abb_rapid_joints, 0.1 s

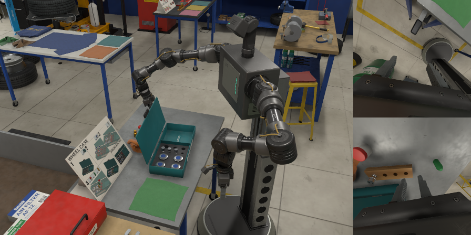R joints 75 43 -116 49 -72 25 -63, 473 -507 940, -30 14 -94, -34 -94 -3, 30. L joints 94 77 -111 130 -76 -10 126, 330 451 1071, 0 0 -100, -26 -97 0, 79. Torso joints 933. Base. Camera 773 1464 2168, -19 -82 -54, -97 24 -2
T_ROB_R: MoveAbsJ [75.4,42.8,-115.6,49.0,-72.2,24.8,-62.8], vmax, fine, tool0;
T_ROB_R: g_MoveTo 30.1;
T_ROB_L: MoveAbsJ [94.2,77.1,-110.9,129.8,-76.3,-9.8,126.2], vmax, fine, tool0;
T_ROB_L: g_MoveTo 79.2;
Set_torso [933.2];
Set_base [0.0,0.0,0.0];

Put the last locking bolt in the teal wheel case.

T_ROB_R: MoveAbsJ [74.3,37.9,-112.7,49.1,-72.8,23.1,-55.3], vmax, fine, tool0;
T_ROB_L: MoveAbsJ [94.2,77.1,-110.9,130.0,-76.4,-9.8,126.4], vmax, fine, tool0;
Set_base [0.1,0.0,0.0];
